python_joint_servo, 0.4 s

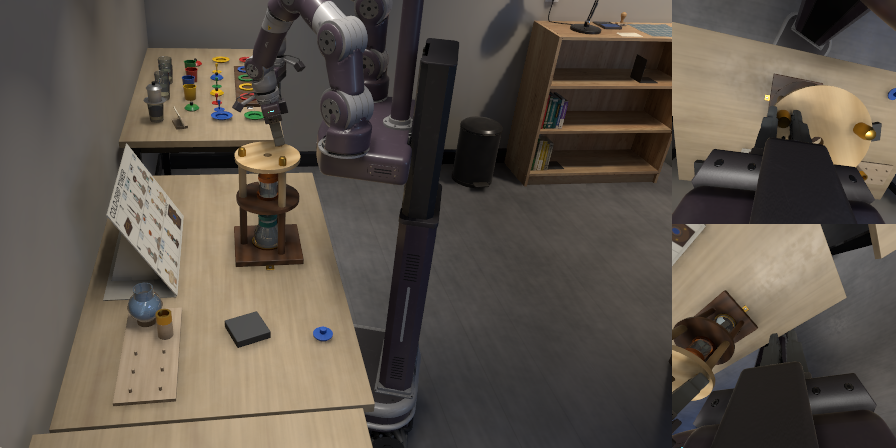R joints 6 0 37 111 0 31 -2, 353 -220 361, 0 0 -100, -6 -100 0, 13. L joints -34 10 38 103 18 38 -141, 282 -13 332, -23 -7 -97, -34 94 1, 21. Torso joints 812. Base. Camera -155 1650 1103, 13 -84 -52, -98 -18 6
right.servo_j([0.104, 0.004, 0.654, 1.944, -0.004, 0.542, -0.041])
right.gripper.move(0.013)
left.servo_j([-0.594, 0.181, 0.665, 1.803, 0.314, 0.669, -2.464])
left.gripper.move(0.021)
torso.move(0.812)
base.move(0.000, 0.000, 0.000)

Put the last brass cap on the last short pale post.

left.servo_j([-0.595, 0.177, 0.667, 1.807, 0.315, 0.664, -2.464])
left.gripper.move(0.036)
